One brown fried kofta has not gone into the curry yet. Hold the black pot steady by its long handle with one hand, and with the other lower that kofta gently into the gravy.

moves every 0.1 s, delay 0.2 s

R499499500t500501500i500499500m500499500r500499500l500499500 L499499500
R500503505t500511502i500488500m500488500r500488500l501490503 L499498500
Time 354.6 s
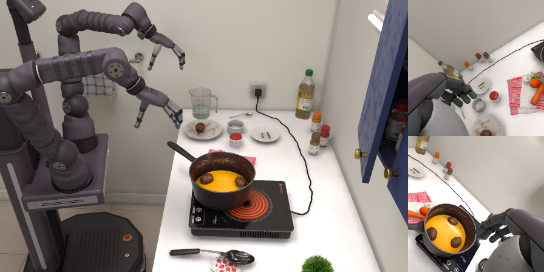C533 R461674534500600500599500515114t515476637i521609641m504609641r487610636l472611618e345637528 L459668641500600500401500485114t515524637i521391641m504391641r487390636l472389618e351635677

R502509512500501500500t500510502 L499495500
R504518523i500499500m500501500r500495500l500496501 L499492500500499500500
R507526535500502500500t500509501i500499500m500501500r500497500l500497500 L499489501
R509533545500503500500t500501500i500500499 L499485501500498500500
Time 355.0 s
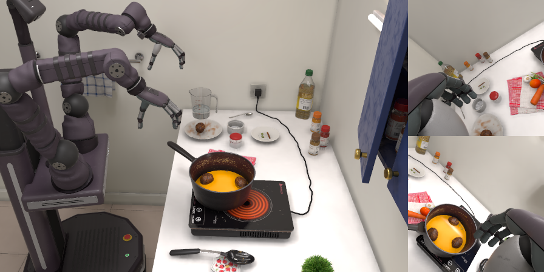C533 R462676538500600500599500514099t515486639i521599641m504600641r487599636l473602621e346637529 L459667641500600500401500485114t515524637i521391641m504391641r487390636l472389618e351635677

R511537553500503500500t500505501i500495500m500495500 L500482500500498500500
R511538556500503500500t500510502i500493501m500494500 L500478500500497500500
R511538558500503499500t500516502i500491501m500494500 L500476500500497500500
R512537559500503499500 L499473500500496500500
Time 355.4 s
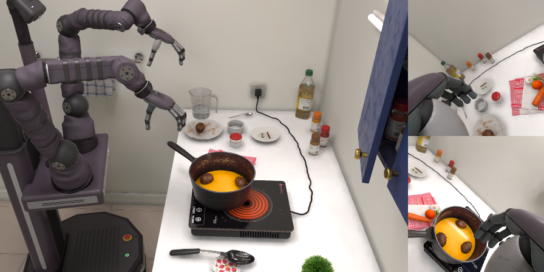C533 R465687553499600500599501511089t515493641i521596641m504598641r488597636l473599621e349635530 L459661641500600500401500483114t515524637i521391641m504391641r487390636l472389618e353634676

R512536560500503499500t500489498i500503499m500500499 L499473500500496500500
R512535560501503500500m500501500 L499474500
R512534561501503500500 L499476500500497500500
R512533561501504500500 L499479500
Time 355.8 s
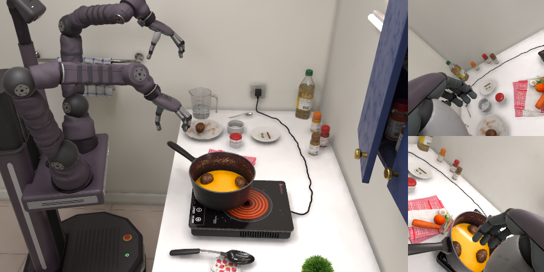C533 R470700572500600499600500507088t515492641i521594641m504596640r488597636l473599621e359634532 L459653641500600500402500479114t515524637i521391641m504391641r487390636l472389618e356634674

R512532562501504499500 L499483500500498500500
R512531563501504499500 L499487500500498500500
R512529564501503499500 L499489500
R513527564501503499500
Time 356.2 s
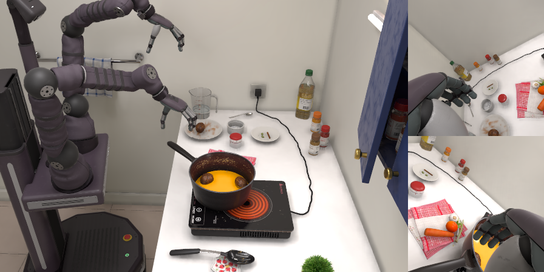C533 R474711592499600499600501503093t515488640i521596640m504596641r488597636l473599621e379635530 L459647641500600500403500476114t515524637i521391641m504391641r487390636l472389618e358634673

R513527564501503499500 L499495500
R513526564501503499500
R513526565500503499500
R513525565500504499500
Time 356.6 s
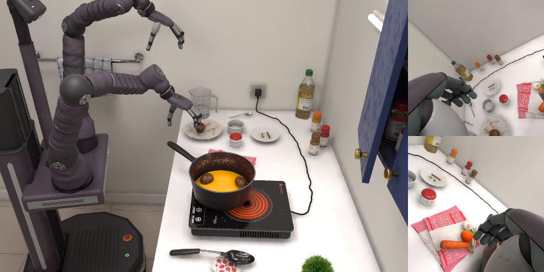C533 R479720613500600500600500500093t515488640i521596640m504596641r488597636l473599621e405642533 L460645641500600500403500476114t515524637i521391641m504391641r487390636l472389618e359634672

R513525565500504500500e556532548
R513524565500504500500e548533552
R513524565e541534555
R513523565500503499500e532534559
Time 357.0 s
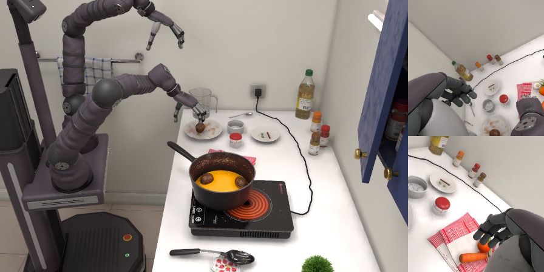C533 R483728634499600500600501495093t515488640i521596640m504596641r488597636l473599621e424652548 L460645641500600500403500476114t515524637i521391641m504391641r487390636l472389618e359633672

R513522565501503499500e525534561
R513522565501504499500e519536564
R513521565e514538565
R513522565500503499500e508541568
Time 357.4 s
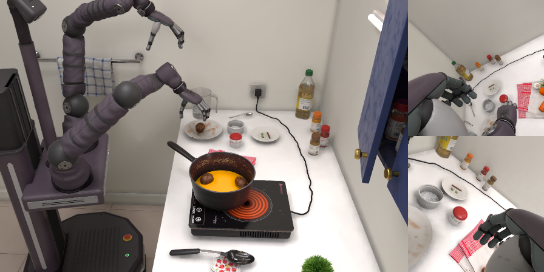C533 R488735656499600500600501492093t515488640i521596640m504596641r488597636l473599621e434663568 L459645641500600500403500476114t515524637i521391641m504391641r487390636l472389618e359634672

R513522565500503499500
R512524562500504499500
R511525558
R509525546501503499500
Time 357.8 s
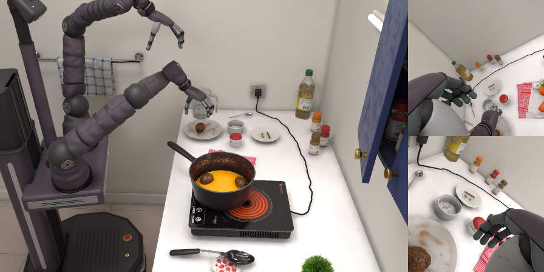C533 R493743677499600499599501488093t515488640i521596640m504596641r488597636l473599621e435677590 L460645641500600500403500476114t515524637i521391641m504391641r487390636l472389618e359634672

R506523532
R504517517
R502509507
hold
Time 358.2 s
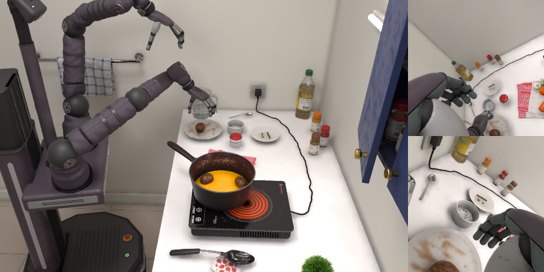C533 R496751690500600499599500485093t515488640i521596640m504596641r488597636l473599621e431689606 L459645642500600500403500476114t515524637i521391641m504391641r487390636l472389618e359634672

R500500500
hold
hold
hold
hold
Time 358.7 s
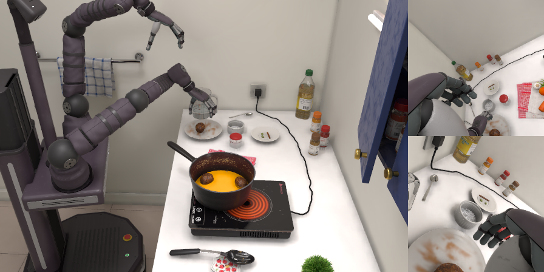C533 R496752691500600500599500485093t515488640i521596640m504596641r488597636l473599621e431690607 L459645642500600500403500476114t515524637i521391641m504391641r487390636l472389618e359634672

R499498498 L498499498
L498499497
R499498498
R499498498
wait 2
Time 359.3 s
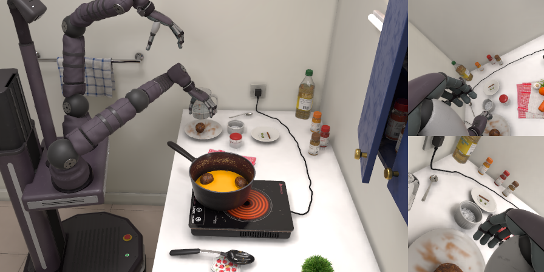C533 R496752691500600500599500485093t515488640i521596640m504596641r488597636l473599621e431690606 L459645641500600500403500476114t515524637i521391641m504391641r487390636l472389618e359634672

hold
R499508499t500505500i500494500m500495500r500495500l500496500
R499518499
R499533498500499500500i500494500m500495500r500495500l500496500e508515498
R500541498t500504500i500494500m500495500r500495500l500496500
R499541499500498500500i500495500m500495500r500495500l500496500
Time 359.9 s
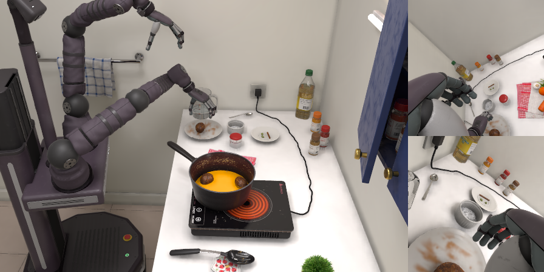C533 R496755691500600500599500485083t515493640i521590640m504592641r488593636l473595621e432691606 L459645641500600500403500476114t515524637i521391641m504391641r487390636l472389618e359634672

R499535499t500504500i500495500m500495500r500495500l500496500
R499527499t500504500i500495500m500495500r500495500l500496500
R499521499t500504500i500495500m500495500r500495500l500496500
R499513499t500504500i500495500m500495500r500495500l500496500
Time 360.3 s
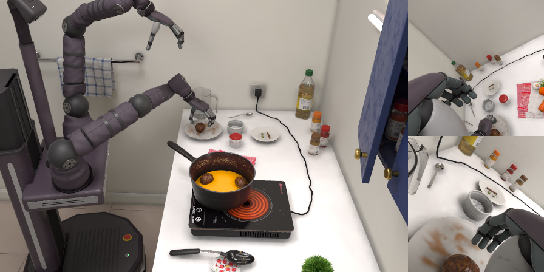C533 R496768690500600500599500487073t515497640i521584640m504585641r488587636l473590621e434697606 L459645641500600500403500476114t515524637i521391641m504391641r487390636l472389618e359634672

R499506499t500504500i500495500m500495500r500495500l500496500
Rt500504500i500495500m500495500r500495500l500496500
Rt500503500i500495500m500495500r500495500l500496500
Rt500503500i500495500m500495500r500495500l500496500
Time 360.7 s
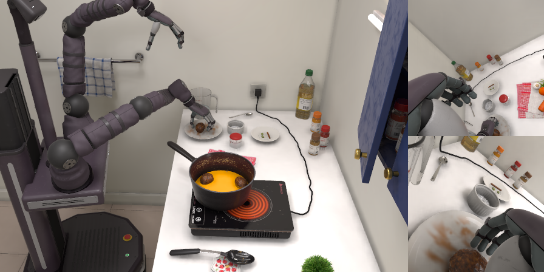C533 R496772690500600500599500487061t515502640i521577640m504579641r488580636l473585621e434698606 L459645641500600500403500476114t515524637i521391641m504391641r487390636l472389618e359634672

Rt500504500i500496500m500495500r500495500l500496500
Rt499504500i500496500m500495500r500495500l500496500
Rt499504500i500496500m500495500r500495500l500496500
Rt500504500i500496500m500495500r500495500l500495500
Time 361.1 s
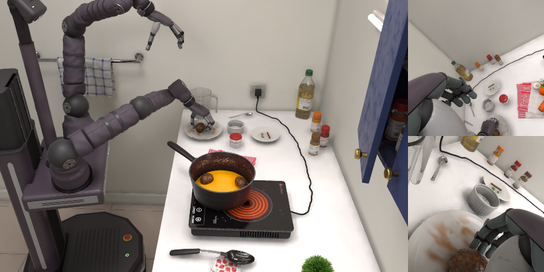C533 R496773690500600500599500487050t515507640i521571640m504572641r488574636l473580621e434698606 L459645641500600500403500476114t515524637i521391641m504391641r487390636l472389618e359634672

Rt500499500i500501500m500495500r500495500l500495500
Ri500501500m500495500r500495500l500495500
Rt500504500i500498500m500500499r500495500l500491500
Rt500509499i500496499
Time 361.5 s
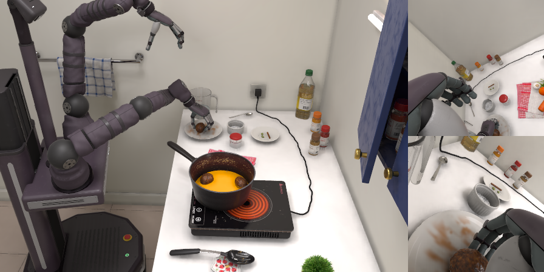C533 R496773690500600500599500487046t515507640i521569640m504567641r488567636l473574621e434698606 L459645641500600500403500476114t515524637i521391641m504391641r487390636l472389618e359634672

hold
Ri500497499m500498499r500499500
Rt500505500i500496500m500497500
R500495498t500504500 Lt500490502i500512500m500512500r500512500l501509503
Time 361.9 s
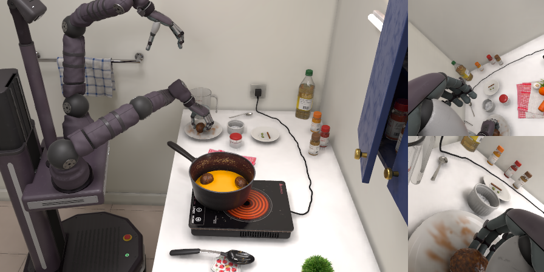C533 R496773690500600500599500487043t515511639i521569640m504568640r488563636l473566621e434698606 L459645641500600500403500476114t515524637i521391641m504391641r487390636l472389618e359634672

R501488497 Lt500489502l501510503
R501476493501499500500 Lt500488501i500511500m500512500r500512500l500511501
R502462487501497500500e506477481 Lt500487500i500512500m500512500r500512500l500511500
R503451478501494500500t500507500i500495499m500497500r500498500l500498500e509466469 Lt500487500i500512500m500512500r500512500l500511499
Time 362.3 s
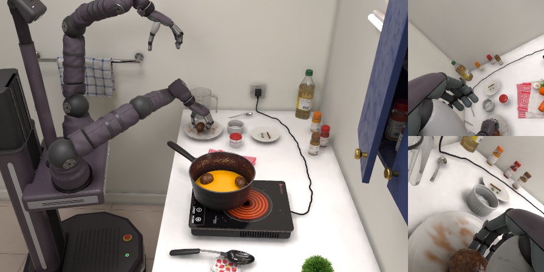C533 R496770690500600500599500487042t515510640i521568641m504567641r488563636l473566621e435696605 L459645641500600500403500476095t515513639i521403641m504403641r488402636l473400621e359634672

R504444469500490500500e511461457 Lt500488500i500512500m500512500r500512500l500511500
R505443461500486501500 Lt500498500i500501500m500501500r500506500l500506500
R506445454500484501500 Lt500493501i500503500m500502500r500505500l500505500
R507449448500483500500 Lt500500501i500501500r500503500l500503500
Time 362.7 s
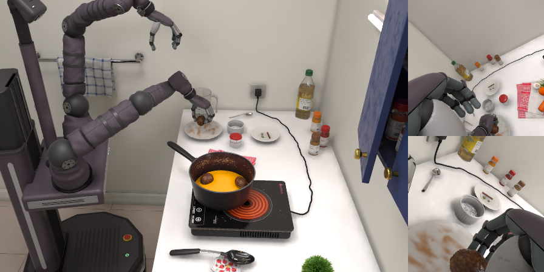C533 R497754682500600500600500497041t515511640i521567641m504566641r488561636l473564621e438684593 L459645641500600500403500476068t515499640i521416641m504416641r488417636l473414621e359634672

R507453444500483500500 Lt500494500i500505499m500504499
R507457441500484500500e499468432 Lt500490499i500507499m500504499
R508461439500484500500 Lt500501499i500501500m500501500
R508465436500484501500 Lt500497500i500504500m500503500
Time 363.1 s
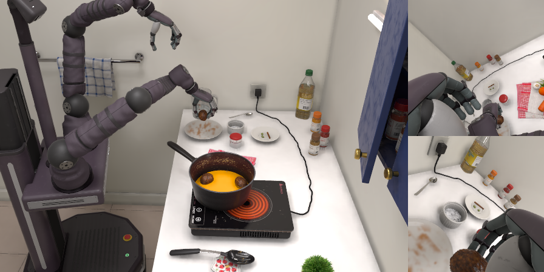C533 R500738664500600501599500516040t515511640i521566641m504566641r488561636l473564621e438671571 L459645641500600500403500476058t515493640i521420640m504419640r488419636l473417621e359634672

R509468435500483501500 Lt500503500i500501500m500500501
R509471433500483500500 L499503496500499500500t500495500i500504500m500502500
R509474433500483500500e482486440 L501511491500497500500t500504500i500498501
R509477432500484500500e481490443 L504524482500494500500m500501500
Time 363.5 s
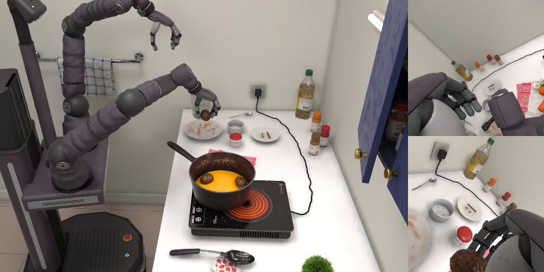C533 R503727644500600501594500534039t515512640i521566641m504565641r488561636l473564621e435663550 L459645641500600500403500476056t515492640i521423640m504420640r488420636l473417621e359634672

R509479431500484500500e481493446 L508537473501492500500t500504500i500497500
R509482430500484500500e480496449 L510548465501489500500
R510485430500483500500e481500452 L511555461500488499500
R510489430500483500500e483505454 L511559459500487499500
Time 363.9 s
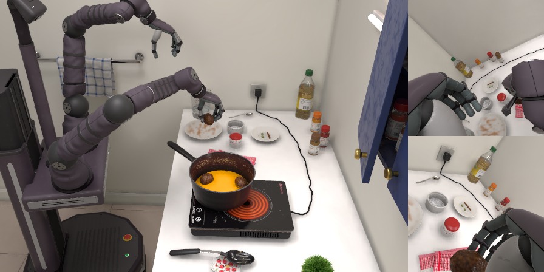C533 R506721621500600501586500551039t515512640i521566641m504565641r488561636l473564621e428660531 L462656634499600500405500468060t515495640i521421641m504421640r488420636l473417621e361633671

R510491429500483500500e486509456 L512560459500487500500
R509494429500483500500e488513458 L512560459500487500500
R509498429499483500500e491519459 L512561460500487500500
R509503429499483500500e495525461 L511561461500487499500
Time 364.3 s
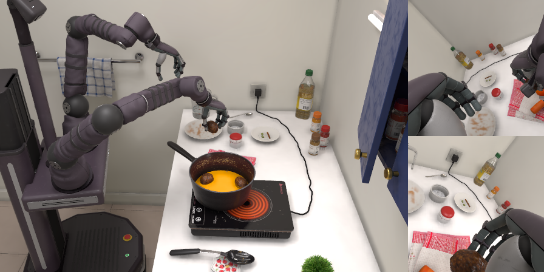C533 R510718598500600501575500566039t515512640i521566641m504565641r488561636l473564621e422662516 L466675620500600500411500454060t515495640i521420640m504421640r488420636l473417621e367633665

R509508430499483500500 L511561461500486499500
R509514432500485500500 L511562462500486499500
R508519437500488500500 L511563463500486500500
R507522448500492501500 L510563466500487500500
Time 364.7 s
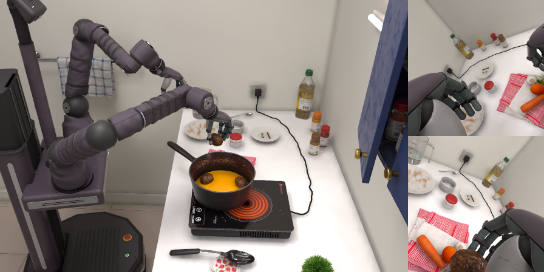C533 R513720575500600500561500579038t515512640i521566641m504565641r488561636l473564621e420670504 L470695607500600501419500441060t515495640i521420640m504421640r488420636l473417621e378635656

R505520462e500521483 L509561469500488500500
R502515477 L507554475499489499500
R500508489499499500500 L504544483499491499500
L502529491
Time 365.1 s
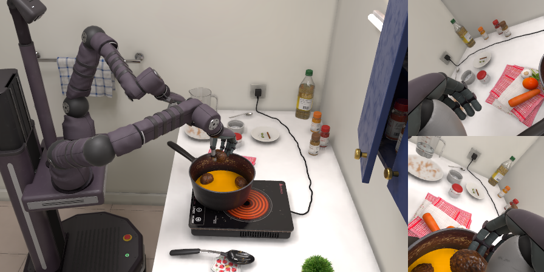C533 R515727561499600501556500583038t515512640i521566641m504565641r488561636l473564621e420677497 L473716596500600501428500430060t515495640i521420640m504421640r488420636l473417621e389639644

R499500500 L500516497500497500500
Rt501505499i499497499m500498499l499499500
hold
hold
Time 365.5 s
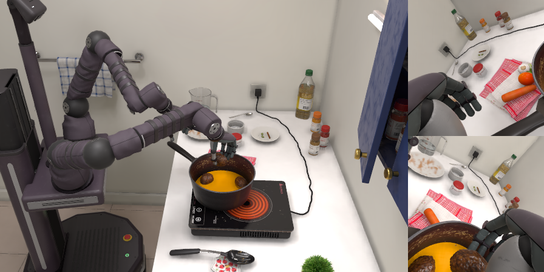C533 R515728559499600500555500583038t515513640i521566641m504565641r488561636l473563621e420677497 L474723594500600500432500426060t515495640i521420640m504421640r488420636l473417621e392641640

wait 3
R498498503 L499499502
L499499503
hold
hold
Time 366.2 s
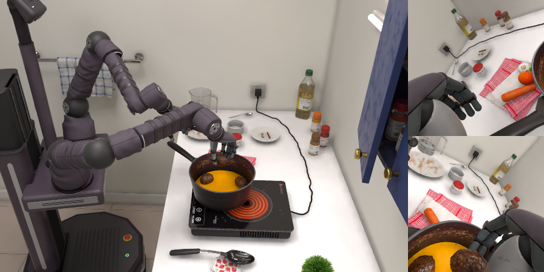C533 R515728559499600500555500583038t515513640i521566641m504565641r488561636l472563621e420677497 L474724594500600500432500426060t515495640i521420640m504421640r488420636l473417621e392641640

R499499501
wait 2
L498505500t500494500i500505500m500505500r500505500l500504500
L498513500
L498524499i500505500m500505500r500505500l500505500
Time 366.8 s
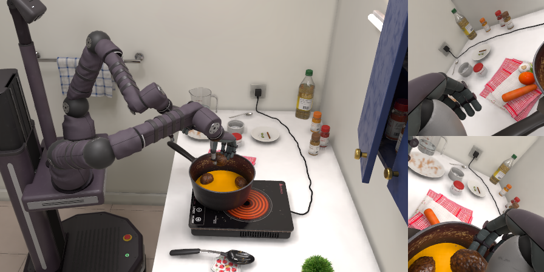C533 R515728560499600500555500583038t515513640i521566641m504565641r488561636l472563621e420677497 L474724594500600500432500426059t515495640i521420640m504421640r488420636l473417621e392641640

L499530499t500499500i500505500m500505500r500505500l500505500
L499529500i500505500m500505500r500505500l500505500
L499525501499500500500t500499500i500505500m500505500r500505500l500505500
Rt499504500m500498499 L498520501t500498500i500505500m500505500r500505500l500505500
